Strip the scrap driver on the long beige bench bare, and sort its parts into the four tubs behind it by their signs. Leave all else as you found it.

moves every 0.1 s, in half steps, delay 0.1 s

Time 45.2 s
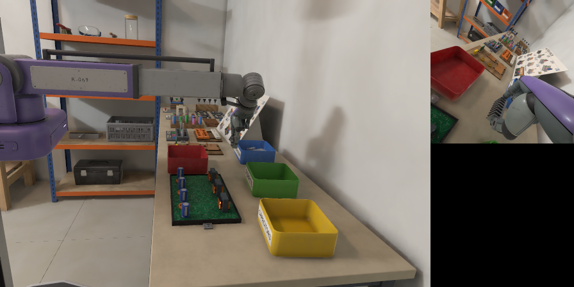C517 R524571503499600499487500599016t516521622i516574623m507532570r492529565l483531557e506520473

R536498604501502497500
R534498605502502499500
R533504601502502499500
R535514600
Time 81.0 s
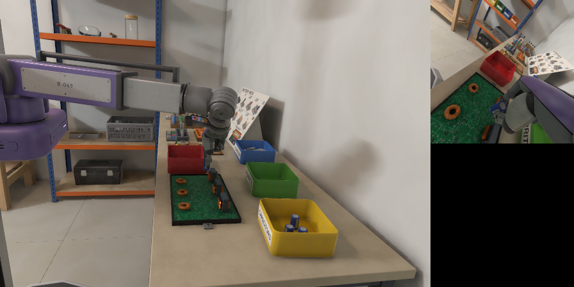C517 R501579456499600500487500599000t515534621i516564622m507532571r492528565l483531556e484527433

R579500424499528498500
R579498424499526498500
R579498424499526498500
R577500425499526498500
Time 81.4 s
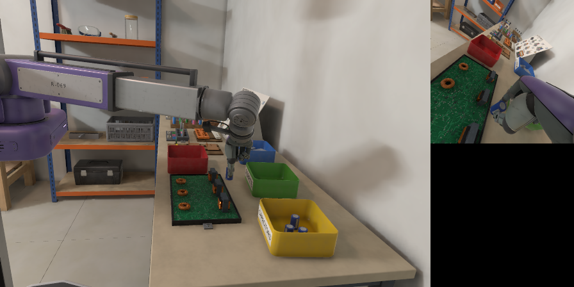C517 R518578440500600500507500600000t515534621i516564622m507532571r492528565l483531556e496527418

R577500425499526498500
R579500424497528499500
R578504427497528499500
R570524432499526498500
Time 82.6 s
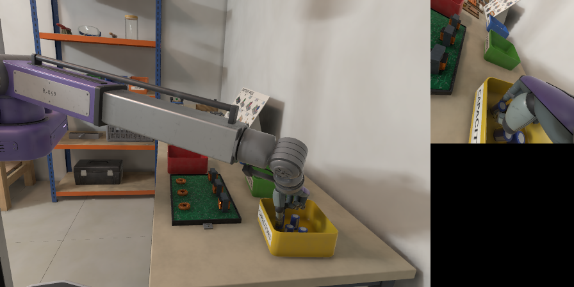C517 R549597411500600500545500590000t515534621i516564622m507532571r492528565l483531556e516544394

hold
hold
hold
R497496503
hold
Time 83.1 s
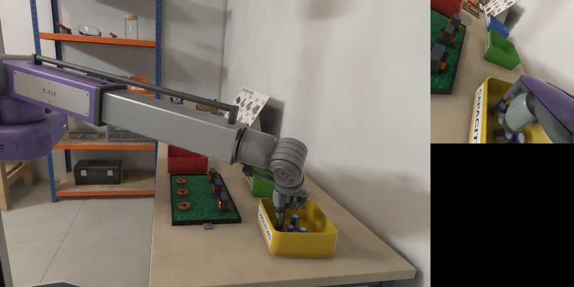C517 R549597411500600500544500590000t515534621i516564622m507533570r492529564l483531556e516544394

hold
hold
R497500499t502518493i503481495r500500499
Rt500501500i500501500r500501500
R498500501t500499500r499500500
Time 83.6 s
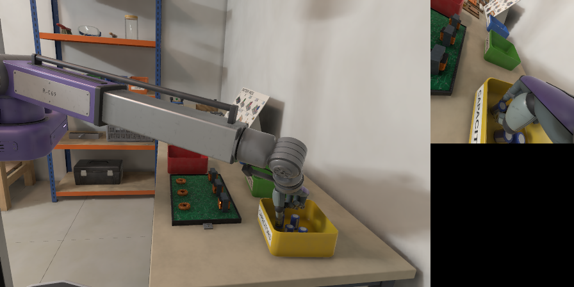C517 R549597411500600500544500590000t515534622i515564622m507533570r492529564l483531556e516544394

Rr500500499
R498496501t500500499i500499500r500500499
R498490501t500499499i500501500
R498472501t500496499i500504500m500500501r500500501l500500501
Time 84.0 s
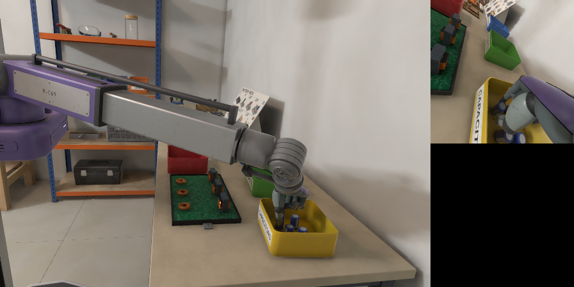C517 R548597411500600500544500590003t515531622i515566623m507533570r493529564l483531556e516543394

R494454502t501488500i500510500m500502505r499500503l500500502
R473440520500498500500t501487500i500512500m500501510r499499506l499501507
R449438540500494500500t500491501m499502512r499501509l500500507
R428456558500490500500i500503500l500501509
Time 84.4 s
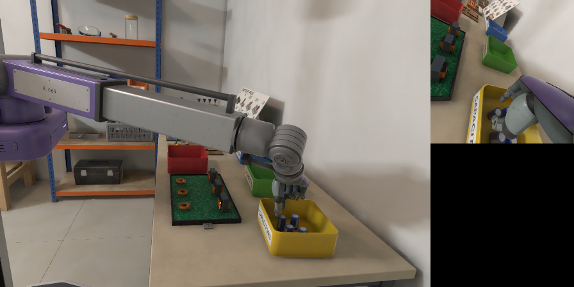C517 R547589413500600500544500590017t515522621i515575623m507534575r492529567l482531559e514537396

R417478567500488500500m500501503r500502506l500501505
R410494571501488502500i499498500m500501503
R411498573501490502500m500501503r500501503l500501502
R411498573501490502500i500499500l500500504
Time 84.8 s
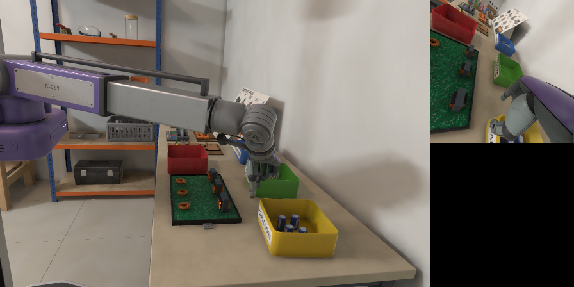C517 R530583426501600500537500593023t515518622i515578623m506535583r492531576l482532567e499531407

R411498573501488502500m500501502
R410500571500488500500
R412500571500488500500
R412500571501488502500
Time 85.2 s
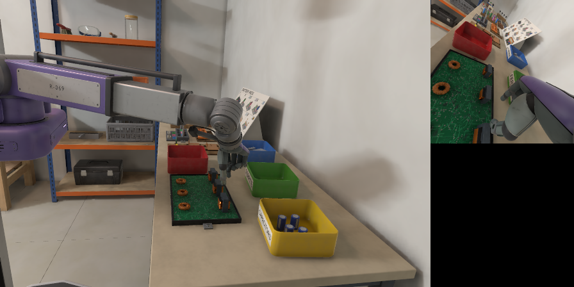C517 R511583442501600499530500596023t515518622i515577623m506536586r492531578l482532570e482531421

R410502571501490502500
R412510571503490501500
R414518570503488501500
R421536565501488502500
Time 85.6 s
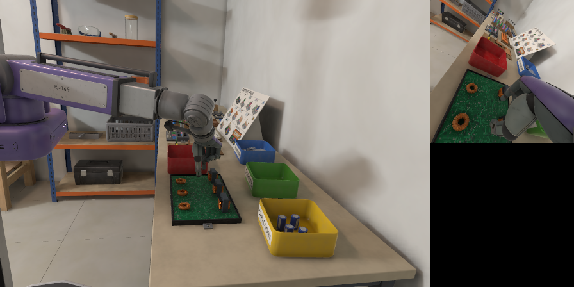C517 R492584457500600500522500598024t515518622i515577623m506536586r492531578l482532570e465532434

R434552555500490500500
R457556533
R481550512
R496536502501498502500
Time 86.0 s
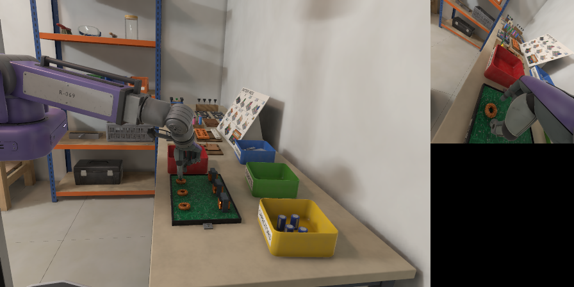C517 R479594468501600499515500599024t515518622i515577623m506536586r492531578l482532570e453540444

R500520500
hold
R500502500
hold
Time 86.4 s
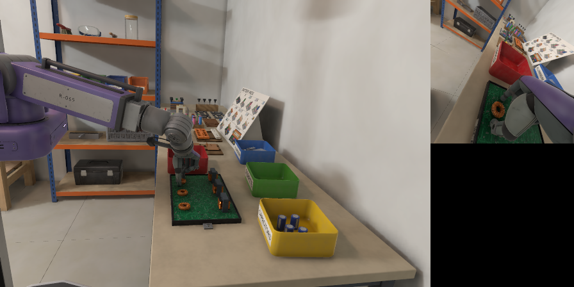C517 R478599469500600500514501599024t515518622i515577623m506536586r492531578l482532570e454544444

hold
Rt501503500i500496500
Rt501504500i500495500
Rt500504500
Rt500504500i499496500
Rt500505500
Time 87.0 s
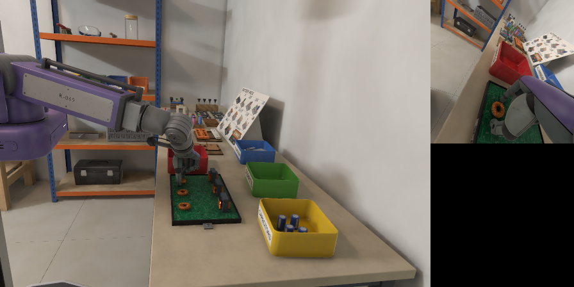C517 R478599469500600499514501599021t515518622i515572623m506536586r492531578l482532570e454544444

Ri500496500
Rt500506500i500495500
hold
Rt500506500i500501500
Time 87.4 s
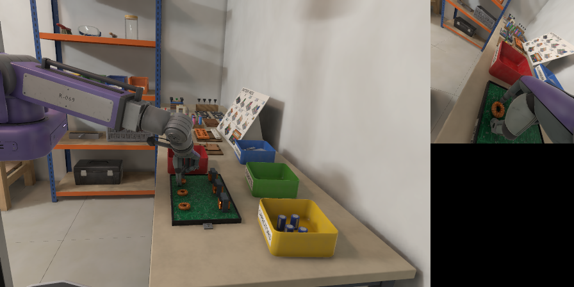C517 R478599469500600499514501599018t515520622i515569623m506536586r492531578l482532570e454544444

Rt500506500i500501500
Rt500507499
Rt500507499
Rt500507499
Rt500503500
Rt502517495i503483497m500499499r500500498l501500499
Rt504532487i506466489m500498496r500499496l501499496
Rt506543477i508456480l502499496
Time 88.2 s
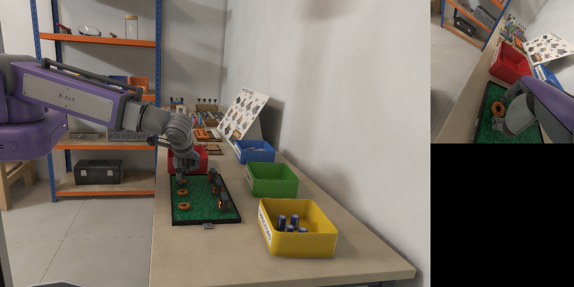C517 R478599469500600499514501599012t515525622i515569623m506536586r492531578l482532570e454544444

Rt506542478m500498496r500499496l502499496
R500500500m500498496r500499496l502500496
R500496500i508457480m500498496r500499496l501499496
R498492501m500499496r500499496l501499496
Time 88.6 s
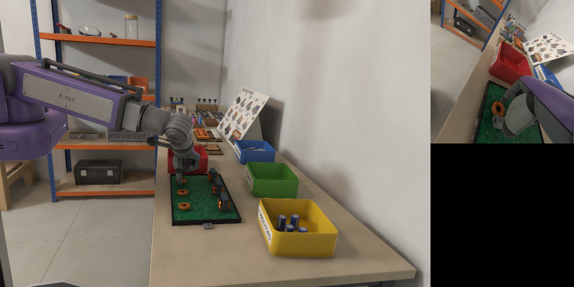C517 R478599469500600499514501599008t515527622i515567623m506534581r492530574l483531565e454544444

R498490501m500499496r500499496l500499496
R498482501m500499496r500499496
R498468501t506542477m500499496r500499496
R498452512500496500500m500499496r500499496l501501499
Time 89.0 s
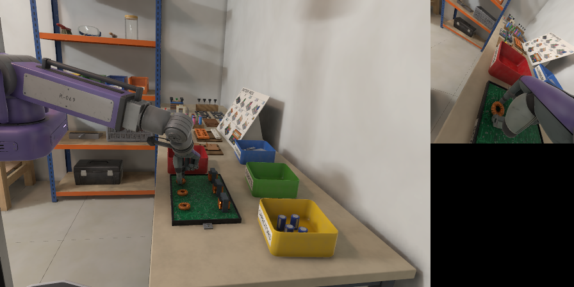C517 R478598469500600500514500599008t515527622i516567623m507532576r492529569l483530560e454543444

R498440531500492500500
R495436556500490500500t506541478m500500497r500500497l500501499
R491448579500488500500
R488468596502484499500
